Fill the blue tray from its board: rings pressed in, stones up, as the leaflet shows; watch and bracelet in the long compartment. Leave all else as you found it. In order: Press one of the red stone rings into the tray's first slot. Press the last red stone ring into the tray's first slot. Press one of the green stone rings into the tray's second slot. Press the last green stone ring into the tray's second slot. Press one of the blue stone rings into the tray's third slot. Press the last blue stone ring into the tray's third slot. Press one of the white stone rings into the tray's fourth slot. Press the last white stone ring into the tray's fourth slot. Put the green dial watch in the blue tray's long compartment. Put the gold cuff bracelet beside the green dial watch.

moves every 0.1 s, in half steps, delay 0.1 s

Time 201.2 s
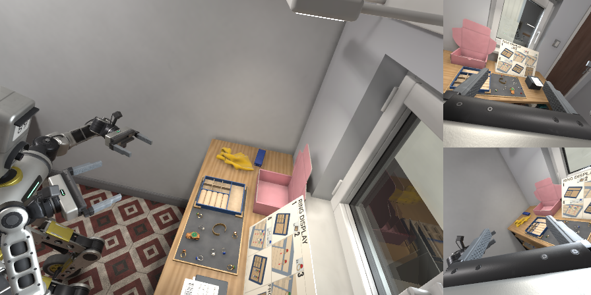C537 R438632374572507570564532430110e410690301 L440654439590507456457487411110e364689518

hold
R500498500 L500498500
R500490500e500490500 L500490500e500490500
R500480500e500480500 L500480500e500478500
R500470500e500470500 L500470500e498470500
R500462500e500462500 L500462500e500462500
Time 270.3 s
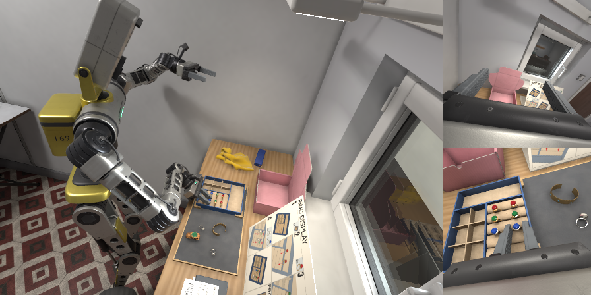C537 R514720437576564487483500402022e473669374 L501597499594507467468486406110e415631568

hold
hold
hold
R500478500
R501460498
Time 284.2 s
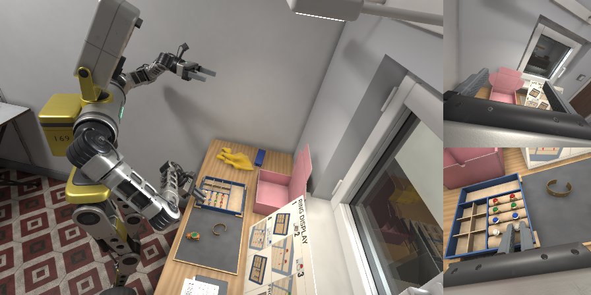C537 R507719438577562486482500402020e473669376 L501597499594507467468487406110e416631568

R500496500
hold
hold
hold
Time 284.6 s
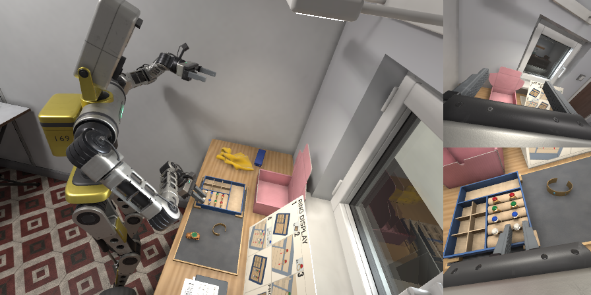C537 R507720438577563486482500402022e473669376 L501597499594507467468486406110e416631568

R500478500
R499460496
R497458480501500506500
R495464460504502516500
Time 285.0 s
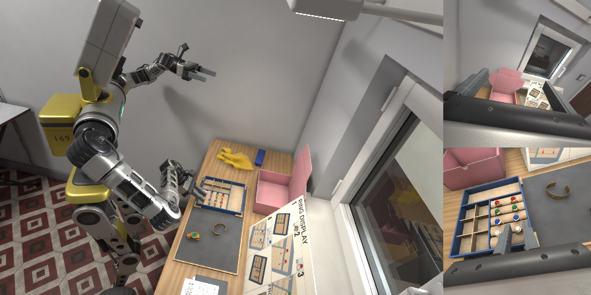C537 R507715438577563486482500402022e474668375 L501597499594507467468486406110e416631568

R489478429504506528500
R485492401506508536529
R481504385510510541500
R480514381510510543500
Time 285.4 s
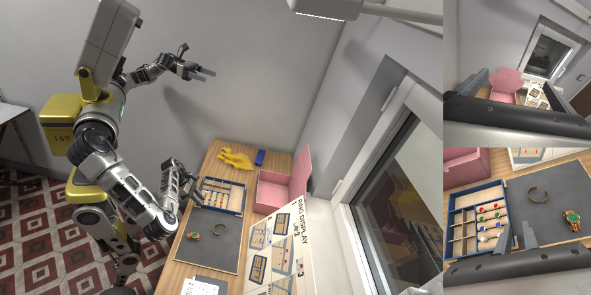C537 R505710423563577486479500402024e473662358 L501597499594507467468486406110e416631568

R483522391509508539500
R484526407508508535500
R488522433506506525500
R494514458504504516500
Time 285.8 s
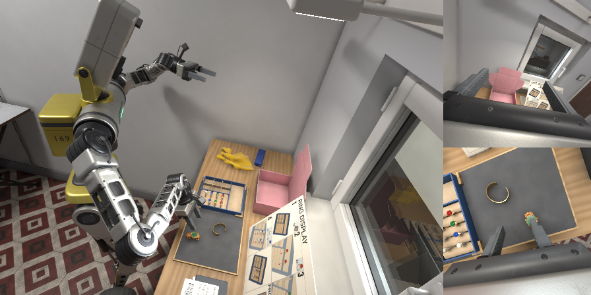C537 R500714399536593490472500404051e463650336 L501597499594507467468486406110e416631568

R497508480
hold
hold
hold
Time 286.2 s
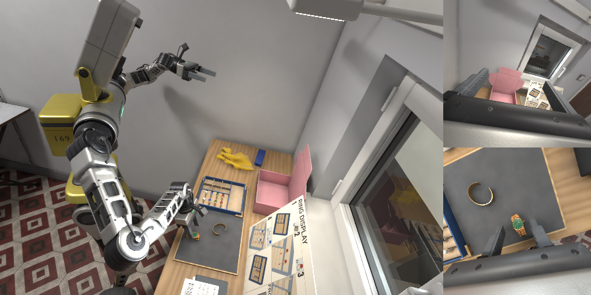C537 R499716393530595491470500405051e460646332 L501597499594507467468486406110e416631568

R500516500
R500532498499500502500
R500534498
R500528500
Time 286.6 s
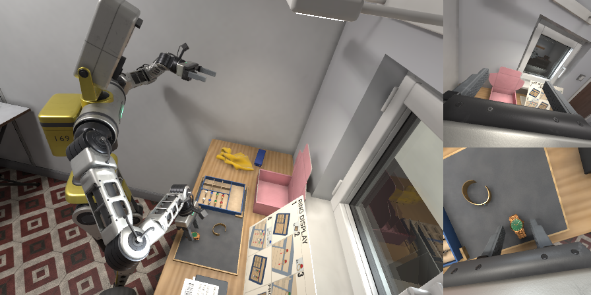C537 R499721393529595490470499405051e460648333 L501597499594507467468486406110e416631568

R500520500
R500512500
hold
hold
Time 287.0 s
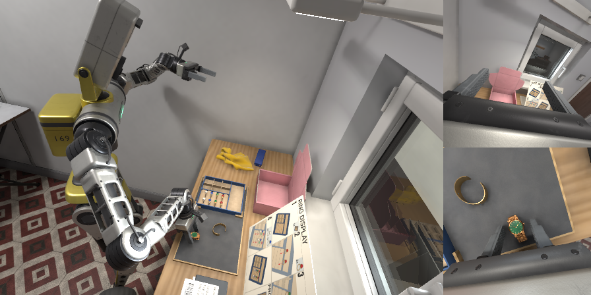C537 R499725393529595490470499405051e460650334 L501597499594507467468486406110e416631568

R500500500500500500475
hold
hold
hold
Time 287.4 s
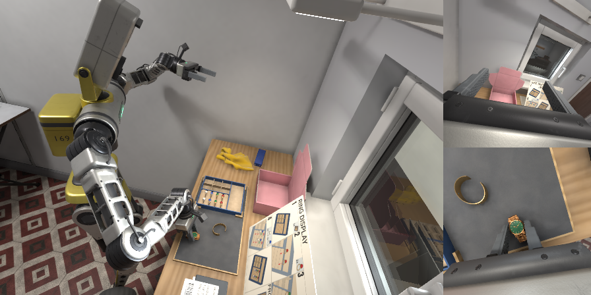C537 R499725393529595490470499405029e460650334 L501597499594507467468486406110e416631568

hold
R500500500500500500496
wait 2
R500474500
R502450501
R511446514500496500500
R522456532500490500500e526490514
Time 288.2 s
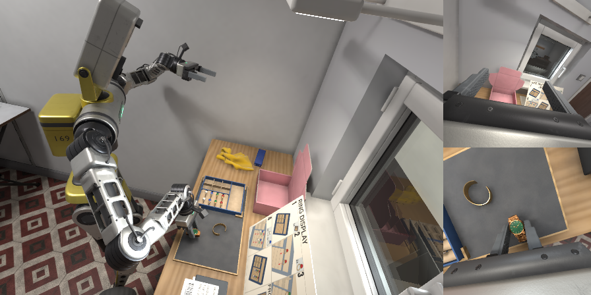C537 R500718393529595490471499404029e460648333 L501597499594507467468486406110e416631568

R540472556500482500500
R557486575500476500500
R564492588500474500500
R567494591500472500500
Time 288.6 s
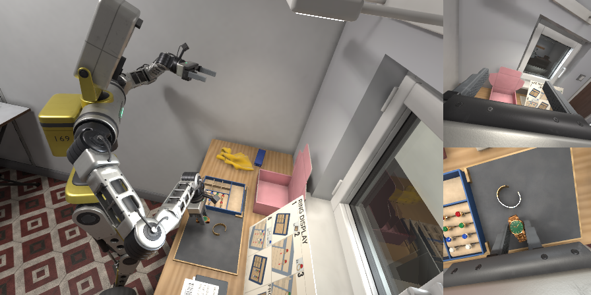C537 R510712407530595495485499401029e469649340 L501597499594507467468486406110e416631568

R567498593500472500500
R567502593500472500500
R569504593501470498500
R569506593501470498500
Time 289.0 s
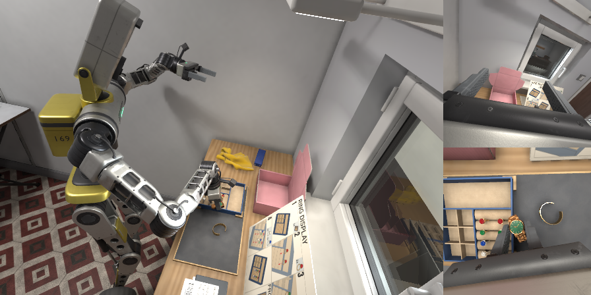C537 R525712427529596501507499400029e480651359 L501597499594507467468486406110e416631568

R569510593500472498500
R567512591500472500500
R561512584502474500500
R554512572501478498500
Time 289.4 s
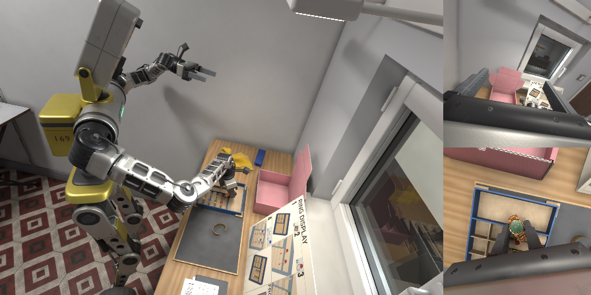C537 R540715448528596507529499404029e487651380 L501597499594507467468486406110e416631568

R539510550501484498500
R524504531501490498500
R511502514
R503502503500498500500
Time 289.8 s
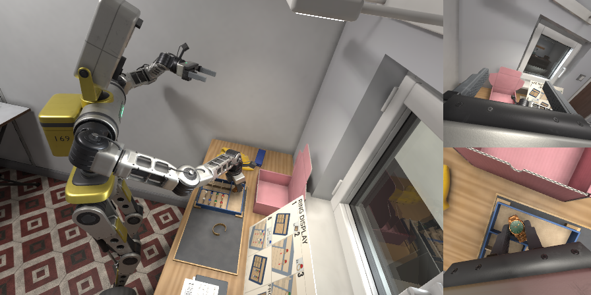C537 R548716458528595511539499408029e487650396 L501597499594507467468486406110e416631568

hold
hold
R500514500500502500500
R500528500
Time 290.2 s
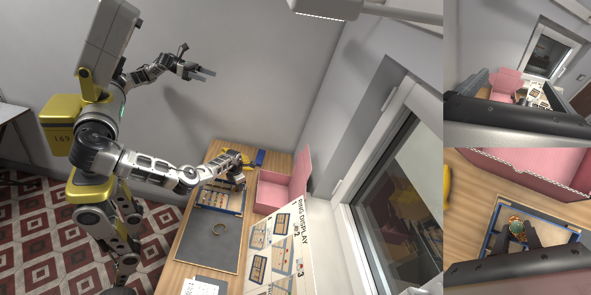C537 R548717458528595511539499408029e487650397 L501597499594507467468486406110e416631568

R500530502
R500524500
R500518500
R500512500
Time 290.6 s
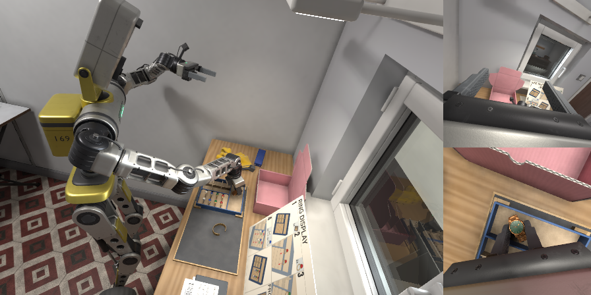C537 R548723458528595511539499408029e486652400 L501597499594507467468486406110e416631568

hold
R500504500502500500510
hold
R500502500
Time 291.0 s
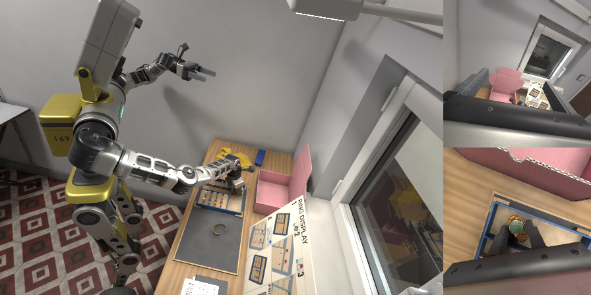C537 R548724458528595511539499408039e485652400 L501597499594507467468486406110e416631568

hold
hold
hold
R502472500
R499448496500502500500
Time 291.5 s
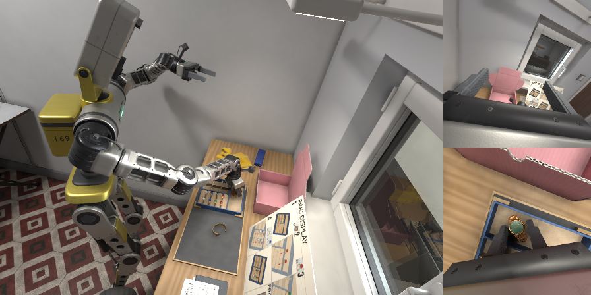C537 R548724458528595511539499408039e485653400 L501597499594507467468486406110e416631568

R492446481500510500500
R485456460500522500500
R474470434500538498500
R464486410500552498520e496502413
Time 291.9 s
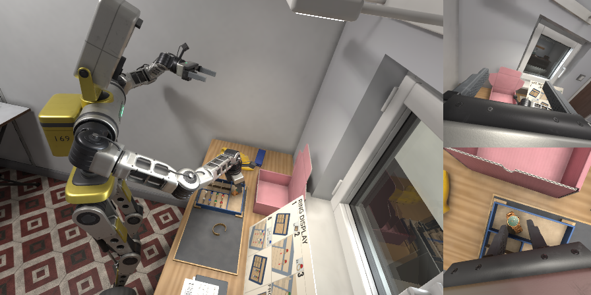C537 R546713454530595509531499405039e488650391 L501597499594507467468486406110e416631568

R456500393500560498500e489504410
R455506387500564498536
R453514386500566498500
R455520387500566498500
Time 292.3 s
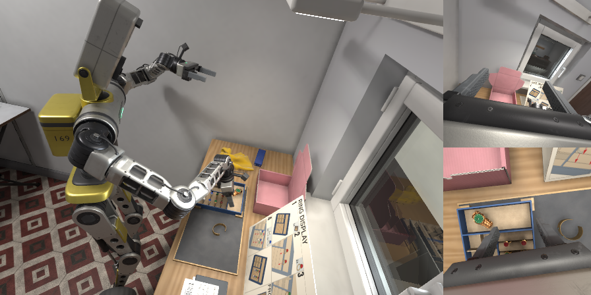C537 R537711432533594495487499401080e485651371 L501597499594507467468486406110e415631568

R457524397500560498500
R464524410500552498500
R475520436498538500500
R485512460498522500500
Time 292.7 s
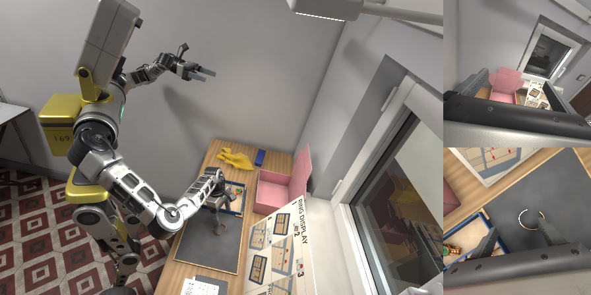C537 R528716409530594481445501416080e478653357 L501597499594507467468486406110e416631568

R492506481500510500500
R497502495500504500500
hold
hold
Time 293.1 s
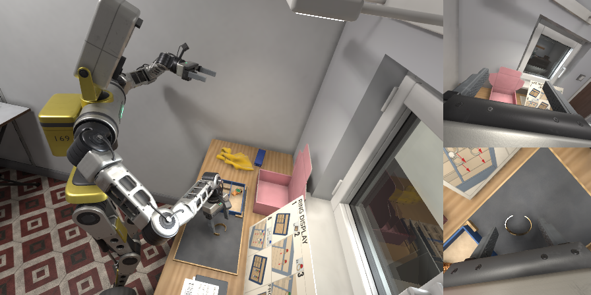C537 R525717404527594478436500423080e476654354 L501597499594507467468487406110e416631568

R500516500500498500500
R500532500
R500536500498498500500
R500530500
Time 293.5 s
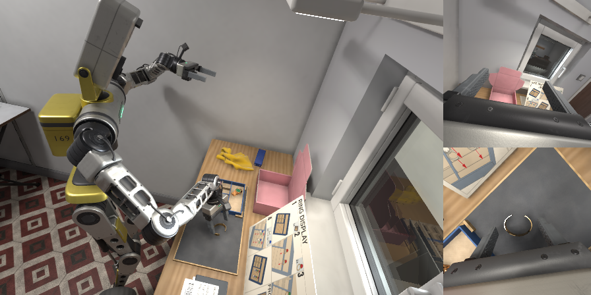C537 R525721404527594478437500423080e475655355 L501597499594507467468486406110e416631568

R500520500500498500500
R500512500
hold
hold
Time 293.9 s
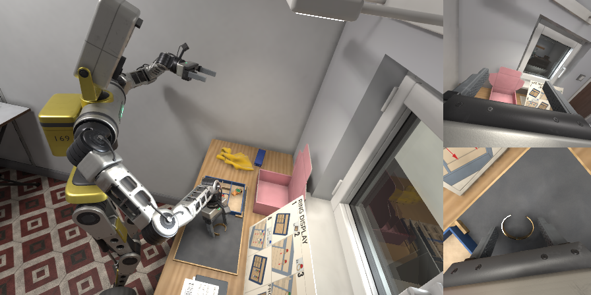C537 R526726404528593477438500422080e475657356 L501597499594507467468486406110e416631568

R500500500500500500476
hold
hold
R500500500500500500493
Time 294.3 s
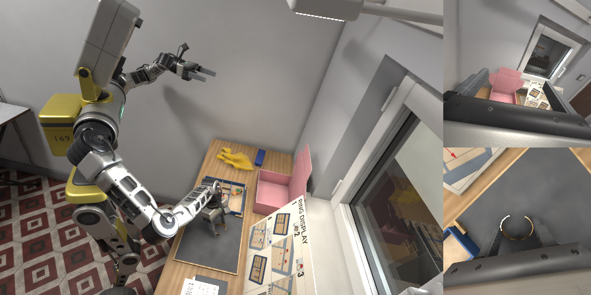C537 R525726404528593477438500422061e475657356 L501597499594507467468486406110e416631568

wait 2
R500474500
R501448504500498500500
R508444515500490500500
R517456529500480500500
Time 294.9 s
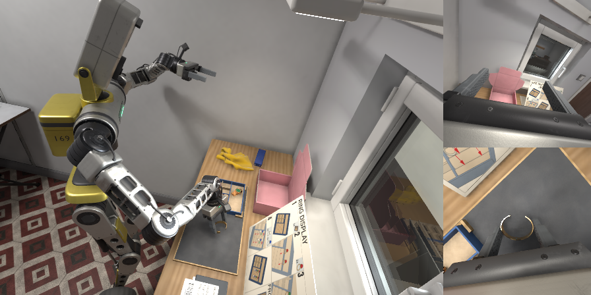C537 R526720404528593478438500421060e475655355 L501597499594507467468486406110e416631568

R529470555500466500500
R540484575500454500500
R545498588500444500500
R546508592500442500500
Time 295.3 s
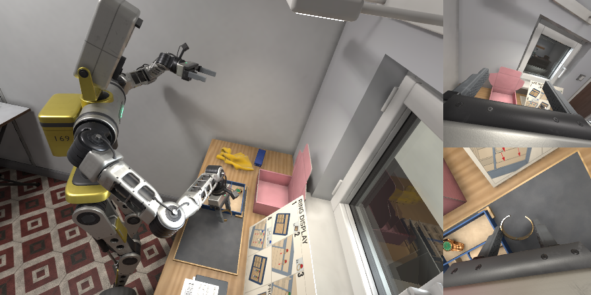C537 R532713415532593485459499409060e480652360 L501597499594507467468486406110e416631568

R544516584500446500500
R540520573500452498500
R527516553501466498500
R516510531502480500500
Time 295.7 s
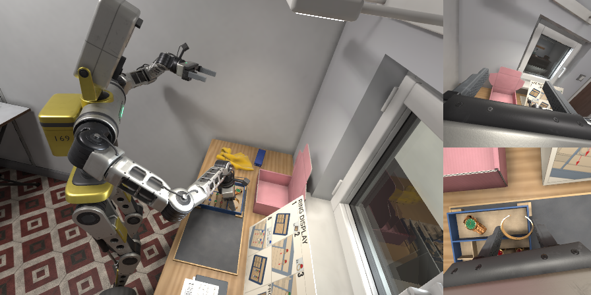C537 R542716434535594498499498400060e485652374 L501597499594507467468486406110e416631568

R507506513500490500500
hold
hold
hold
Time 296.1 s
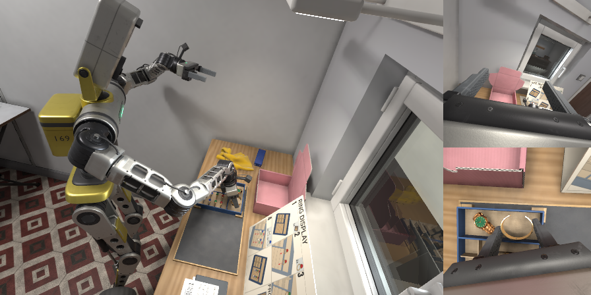C537 R544718438536593502509499400060e485652377 L501597499594507467468486406110e416631568

hold
R500516500
R500528500
R500530500502500500500
R500524500
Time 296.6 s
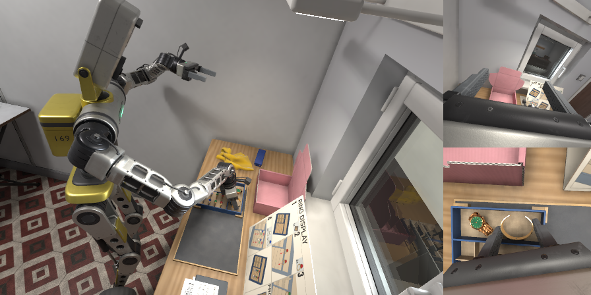C537 R544722438536593502509499400060e485654378 L501597499594507467468486406110e416631568

R498518500
R500510500
R500506500
R500504500500500502510
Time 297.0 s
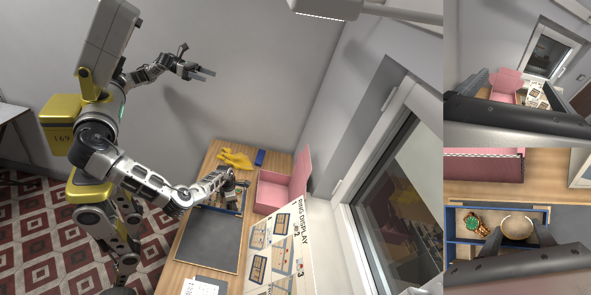C537 R544725438536593503509500400060e484655379 L501597499594507467468486406110e416631568

R500504500500500502508
hold
hold
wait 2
R500476500
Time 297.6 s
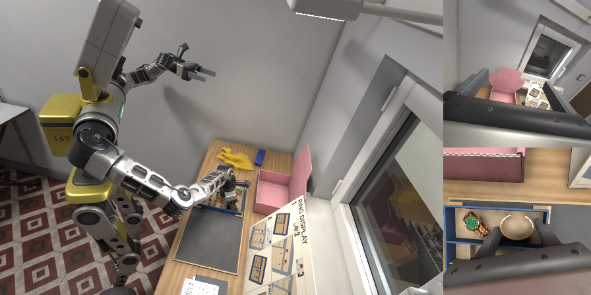C537 R544725438535594503509500400068e484655379 L501597499594507467468486406110e416631568

R498446500
R490426502
R474422504
R459414508
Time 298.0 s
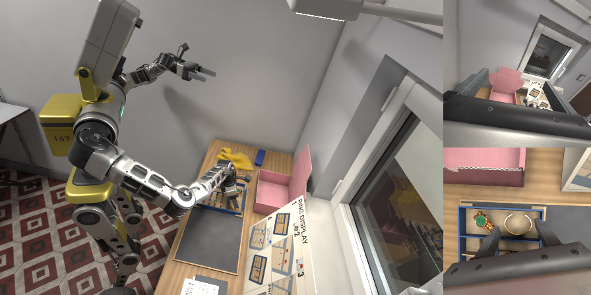C537 R543715438535593503509500400068e485652376 L501597499594507467468486406110e416631568

R448412508500502500540
R456434506500502500540
R472460504500500500524e506480492
R488482503
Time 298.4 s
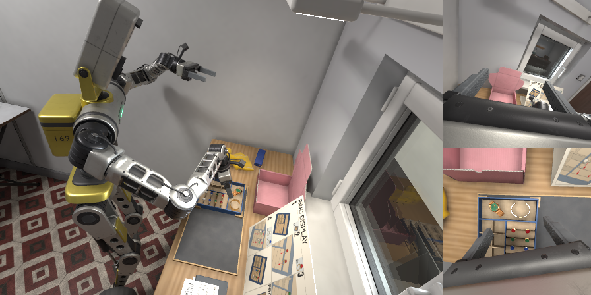C537 R533697440536593503508500400108e487646371 L501597499594507467468486406110e416631568

R496494501
hold
hold
hold
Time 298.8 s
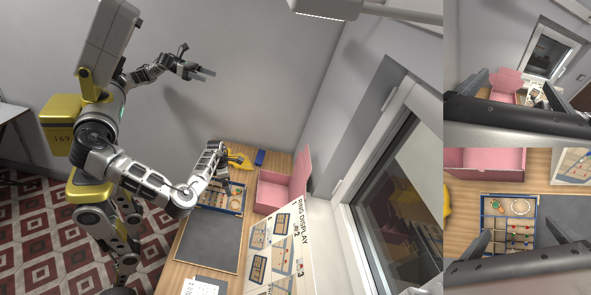C537 R531695440536593503509500400110e487645370 L501597499594507467468486406110e416631568

hold
hold
hold
hold
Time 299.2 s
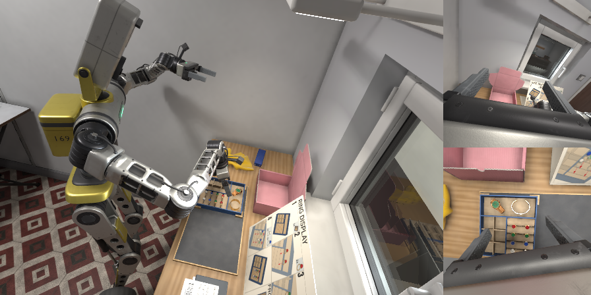C537 R531695440536593503509500400110e487645370 L501597499594507467468486406110e416631568

hold
hold
hold
hold
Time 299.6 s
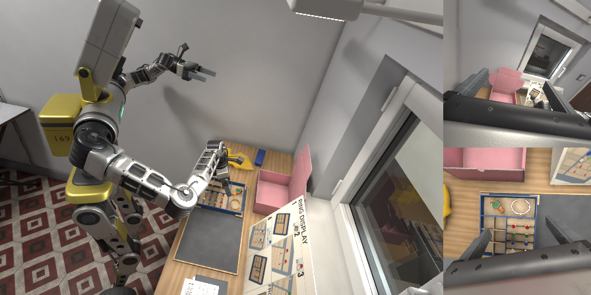C537 R531695440536593503509500400110e487645370 L501597499594507467468486406110e416631568

done
